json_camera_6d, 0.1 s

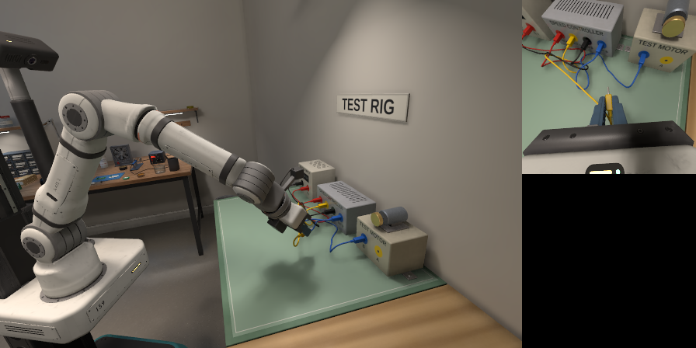R 111 146 629, 56 57 60, 60 22 -77, 11. Camera 442, -9 -94 -33
{"arm": {"position": [0.111, 0.146, 0.629], "rotation": [0.571, -0.792, 0.217, 0.596, 0.219, -0.772], "gripper": 0.011}}

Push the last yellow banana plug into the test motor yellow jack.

{"arm": {"position": [0.155, 0.169, 0.589], "rotation": [0.675, -0.738, 0.022, 0.336, 0.281, -0.899], "gripper": 0.000}}
